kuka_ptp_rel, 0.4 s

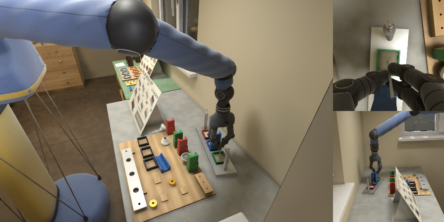R joints 87 37 -119 64 -64 6 -47, 905 -478 851, 0 -10 -100, -97 23 -2, 0, tips 0 -9 176, 15 8 178, -15 6 177. Torso joints 843. Base. Camera 462 -1011 1471, 27 79 -54, 94 -34 -4

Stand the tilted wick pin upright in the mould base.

PTP_REL {A1 -0.67, A2 -1.60, A3 -0.04, A4 -5.77, A5 -1.69, A6 6.31, A7 -4.17}
